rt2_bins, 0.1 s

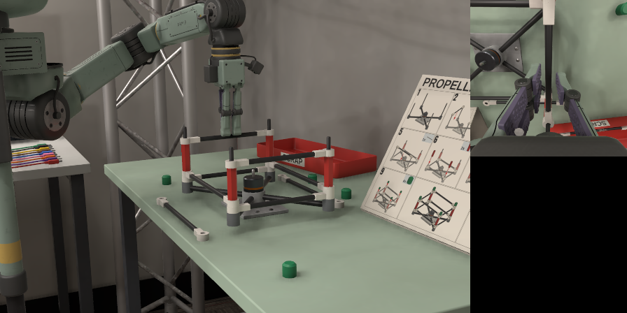R 576 -223 155, 0 0 -100, 22 98 0, 21. Base. Camera -239 -1395 389, 57 80 -21, 81 -58 -3

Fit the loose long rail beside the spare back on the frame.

0 125 126 138 128 128 135 204 128 128 128
